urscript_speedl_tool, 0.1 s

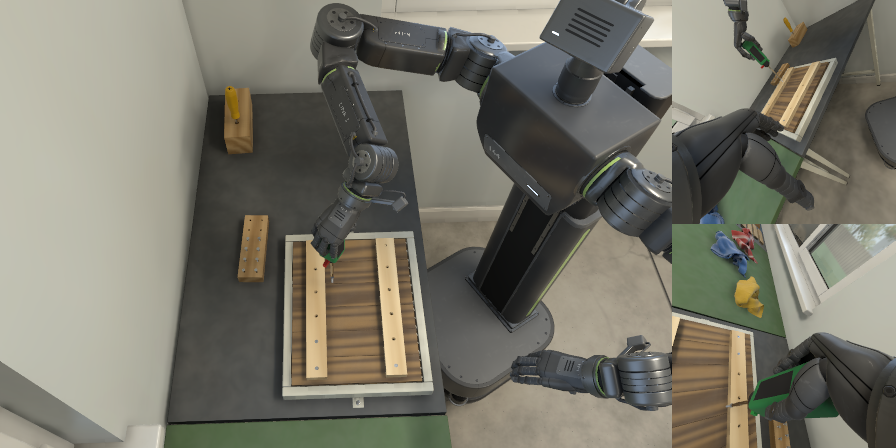R -6 948 557, -11 99 5, -62 -3 -78, 36, tips 7 3 104, 19 51 107, 2 54 109, -13 55 104, -29 46 93. L 370 976 306, 0 100 0, 88 0 -47, 81, tips 13 10 103, 18 -89 104, 3 -90 105, -11 -90 102, -24 -88 86. Base. Camera 1993, 0 84 54, 100 0 0

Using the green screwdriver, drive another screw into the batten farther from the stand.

speedl(in_tool([0.229, 0.023, -0.026, 0.00, -0.03, -0.14]), a=5) # right
rq_move(186) # right
set_thumb([0.000, 0.000, 0.000]) # right
set_index([0.000, 0.000, 0.000]) # right
set_middle([0.000, 0.000, 0.000]) # right
set_ring([0.000, 0.000, 0.000]) # right
set_little([0.000, 0.000, 0.000]) # right
speedl(in_tool([0.000, 0.000, 0.000, 0.00, 0.00, 0.00]), a=5) # left
rq_move(0) # left
set_thumb([0.000, 0.000, 0.000]) # left
set_index([0.000, 0.000, 0.000]) # left
set_middle([0.000, 0.000, 0.000]) # left
set_ring([0.000, 0.000, 0.000]) # left
set_little([0.000, 0.000, 0.000]) # left
set_base([0.000, 0.000, 0.00])
